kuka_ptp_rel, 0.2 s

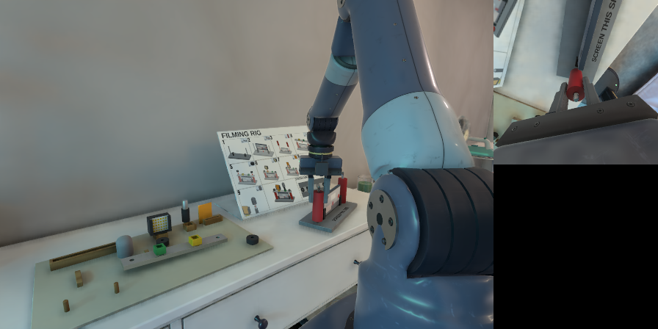R joints 36 38 87 0 54 7, 434 -271 1003, 1 0 -100, -69 -73 0, 29. Torso joints 585. Base. Camera -45 331 1263, 79 -58 -21, -59 -80 -1

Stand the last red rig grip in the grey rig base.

PTP_REL {A1 0.00, A2 0.82, A3 0.26, A4 0.00, A5 -1.07, A6 -0.01}
GRIP(19.2)
